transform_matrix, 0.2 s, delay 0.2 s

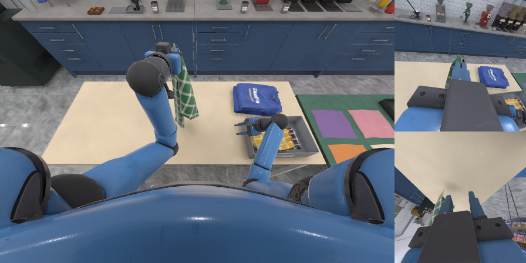R 469 -240 186, 26 57 -78, -88 -20 -44, 40. L 545 80 589, 94 -16 -31, -17 -99 0, 2. Base. Head 0 62. Camera 95 0 863, 47 0 -88, 0 -100 0
right matrix: 0.407 -0.875 0.261 0.469 -0.799 -0.203 0.567 -0.240 -0.443 -0.439 -0.782 0.186; gripper: 0.040
left matrix: 0.301 -0.170 0.938 0.545 -0.054 -0.985 -0.161 0.080 0.952 -0.003 -0.306 0.589; gripper: 0.002
base: 0.000 0.000 0.000
head: 0.002 1.083

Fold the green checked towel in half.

left matrix: 0.301 -0.170 0.939 0.545 -0.054 -0.985 -0.161 0.080 0.952 -0.002 -0.305 0.589; gripper: 0.000
